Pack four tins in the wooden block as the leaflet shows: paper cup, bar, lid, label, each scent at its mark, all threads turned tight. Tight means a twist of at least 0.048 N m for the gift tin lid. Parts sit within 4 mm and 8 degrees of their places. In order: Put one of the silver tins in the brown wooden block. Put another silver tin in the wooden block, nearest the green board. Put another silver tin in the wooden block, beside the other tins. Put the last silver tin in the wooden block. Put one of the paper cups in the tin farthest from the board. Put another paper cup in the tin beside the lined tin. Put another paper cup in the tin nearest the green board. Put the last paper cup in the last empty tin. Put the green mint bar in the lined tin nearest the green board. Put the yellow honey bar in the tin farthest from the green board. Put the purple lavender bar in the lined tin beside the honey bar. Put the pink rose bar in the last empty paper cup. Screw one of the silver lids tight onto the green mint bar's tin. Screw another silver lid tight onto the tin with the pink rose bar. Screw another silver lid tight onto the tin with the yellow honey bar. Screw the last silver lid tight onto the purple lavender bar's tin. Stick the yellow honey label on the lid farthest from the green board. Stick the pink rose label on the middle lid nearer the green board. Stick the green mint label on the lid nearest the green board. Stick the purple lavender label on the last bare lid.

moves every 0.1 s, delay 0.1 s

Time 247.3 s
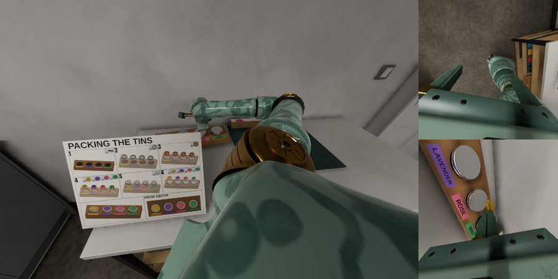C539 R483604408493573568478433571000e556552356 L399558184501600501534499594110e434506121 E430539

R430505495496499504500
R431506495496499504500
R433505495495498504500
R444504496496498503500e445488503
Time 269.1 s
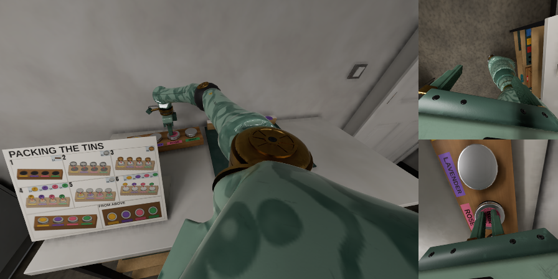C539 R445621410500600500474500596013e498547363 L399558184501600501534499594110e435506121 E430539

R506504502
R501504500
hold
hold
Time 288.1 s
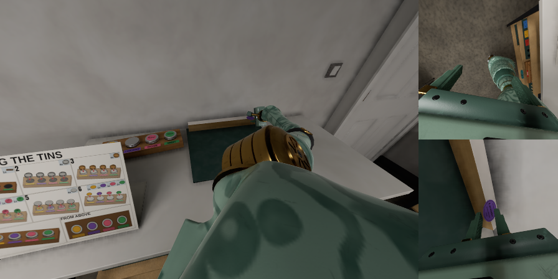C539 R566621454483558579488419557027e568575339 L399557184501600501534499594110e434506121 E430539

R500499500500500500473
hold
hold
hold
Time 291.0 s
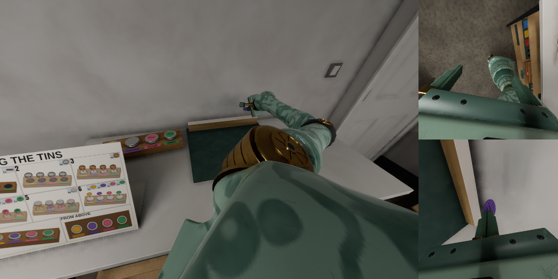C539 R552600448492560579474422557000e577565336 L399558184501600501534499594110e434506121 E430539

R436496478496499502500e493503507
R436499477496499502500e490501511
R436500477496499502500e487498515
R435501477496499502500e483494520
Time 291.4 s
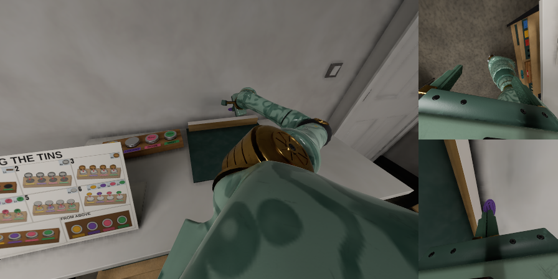C539 R529598440491564577475424560000e575565338 L399557184501600501534499594110e434506121 E430539

R435501478496499502500e480493522
R436500478496499502500e476491524
R436500477496499502500e472488526
R436500477497499502500e469482527
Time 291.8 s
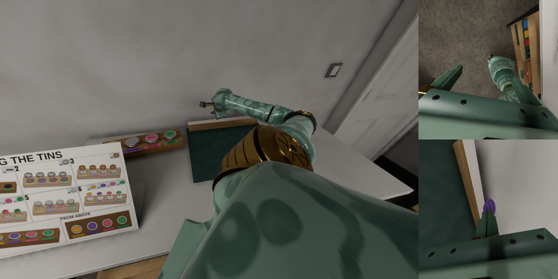C539 R503599430489567573477427564000e567563346 L399557184501600501534499594110e434506121 E430539

R437500477497499502500
R436499477496500502500
R438500477496500501500
R437501477496499502500
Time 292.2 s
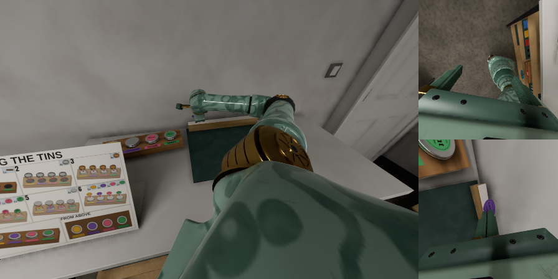C539 R477599421487570570478429567000e552553358 L399558184501600501534499594110e434506121 E430539

R436502476496499502500
R437504476496499502500e442478511
R440506477496499502500e444485506 Le499502500
R451509481497499502500
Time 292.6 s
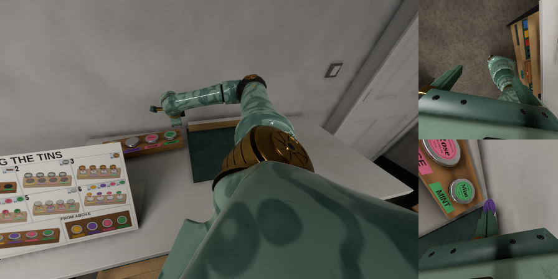C539 R451600411485573566479432570000e528541365 L399557184501600501534499594110e434506121 E430539

R464509486498499502500
R482506493
hold
R500499500499500500500
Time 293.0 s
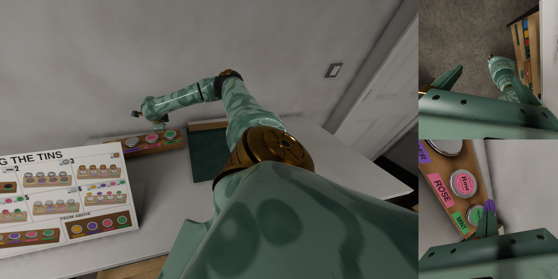C539 R435604405483575564480434572000e513539366 L399557184501600501534499594110e434506121 E430539

R501499500
hold
hold
B503502501
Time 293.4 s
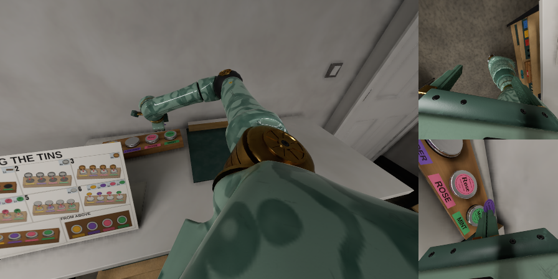C539 R435604405483576563480435573000e513539366 L399557184501600501534499594110e434506121 E430539

B507504502
B513508503
B518511505
B522514506
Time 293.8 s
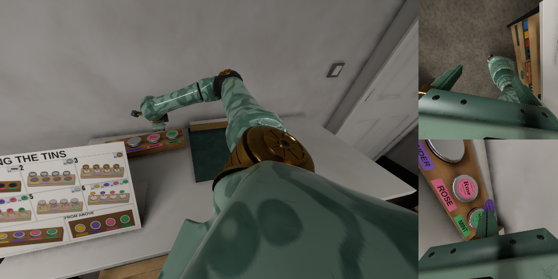C539 R435604405483576563480435573000e512539366 L399557184500600501534499594110e434506120 E430539

B525515507
B527516507
B528517508
B528517508
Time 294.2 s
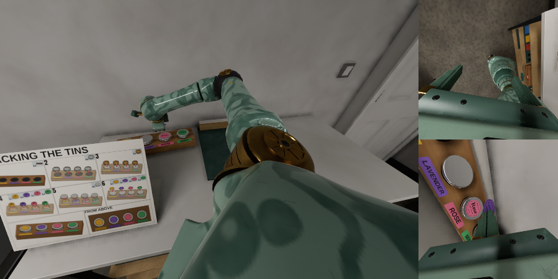C539 R435604405483576563480435573000e513539366 L399557184501600501534499594110e434506121 E430539

B526516507
B523514506
B518511505
B514508504
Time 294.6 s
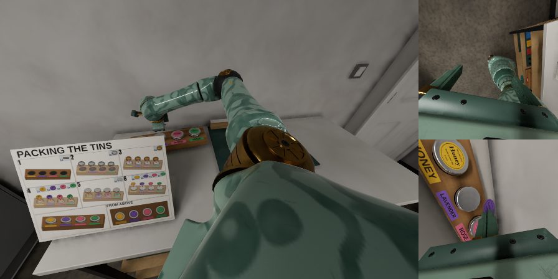C539 R435604406483576563480435573000e513539366 L399558184501600501534499594110e435506121 E430539

B508505502
hold
hold
hold
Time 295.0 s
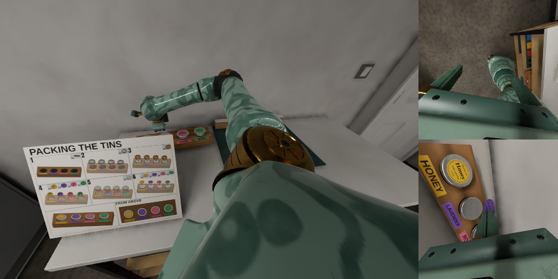C539 R435604405483576563480435573000e513539366 L399558184501600501534499594110e435506121 E430539

hold
hold
hold
hold
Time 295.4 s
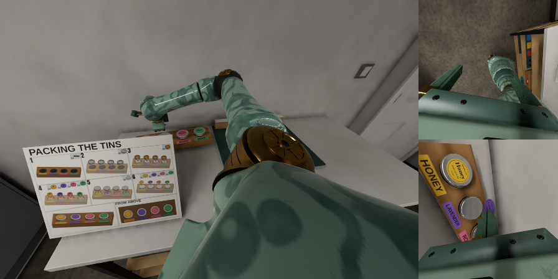C539 R435604405483576563480435573000e513539366 L399557184501600501534499594110e434506121 E430539

hold
hold
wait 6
R499499500
hold
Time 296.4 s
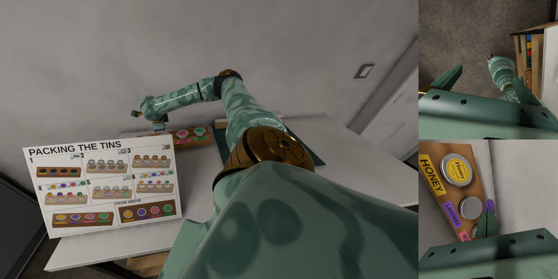C539 R435604405483576563480435573000e513539366 L399557184501600501534499594110e434506121 E430539

hold
hold
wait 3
R503512498502501500500
R505524497503502499500e496511500
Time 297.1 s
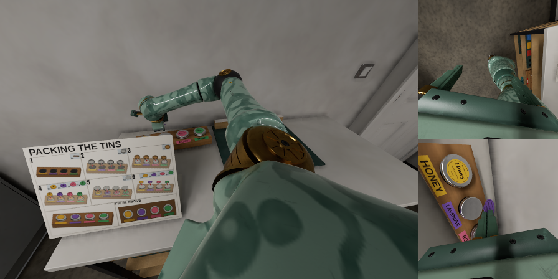C539 R435604406483576563480435573000e512539366 L399557184501600501534499594110e434506121 E430539

R505526497e495511500
R504521498499501498500e495508500
R502515498493501497500
R502510498487500496500
